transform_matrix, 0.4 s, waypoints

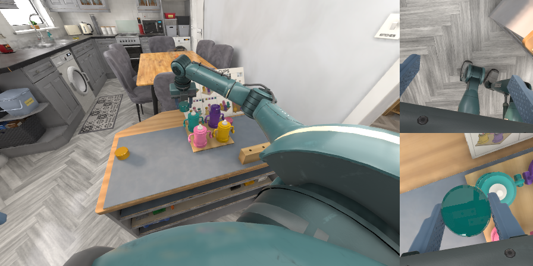R 608 -356 178, 28 -14 -95, -46 -89 0, 52. L 419 279 199, -1 1 -100, 11 -99 -1, 110. Base. Head -38 41. Camera 95 -52 513, 59 -47 -66, -62 -78 0
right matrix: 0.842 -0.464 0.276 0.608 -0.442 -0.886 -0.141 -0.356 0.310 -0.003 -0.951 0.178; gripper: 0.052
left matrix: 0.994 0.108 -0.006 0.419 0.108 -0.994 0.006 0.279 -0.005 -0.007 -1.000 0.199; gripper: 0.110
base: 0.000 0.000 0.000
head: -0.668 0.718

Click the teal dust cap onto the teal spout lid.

right matrix: 0.843 -0.464 0.274 0.590 -0.441 -0.886 -0.142 -0.399 0.308 -0.001 -0.951 0.168; gripper: 0.045
left matrix: 0.994 0.108 -0.006 0.419 0.108 -0.994 0.007 0.278 -0.006 -0.007 -1.000 0.199
head: -0.666 0.718
